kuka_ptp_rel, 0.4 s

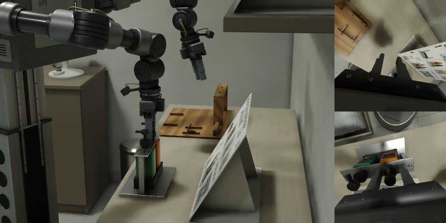R joints 87 -10 -108 80 -73 0 152, 463 59 156, 0 0 -100, -48 88 0, 48. L joints 113 54 -119 132 -74 -14 40, 456 360 282, 28 7 -96, 80 -58 19, 34. Torso joints 856. Camera 1508 -1240 733, -58 76 -29, 80 60 -1

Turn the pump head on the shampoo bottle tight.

R: PTP_REL {A1 4.62, A2 0.39, A3 0.60, A4 3.23, A5 -0.34, A6 3.60, A7 1.67}
L: PTP_REL {A1 0.05, A2 0.04, A3 0.00, A4 0.10, A5 -0.03, A6 -0.01, A7 0.06}
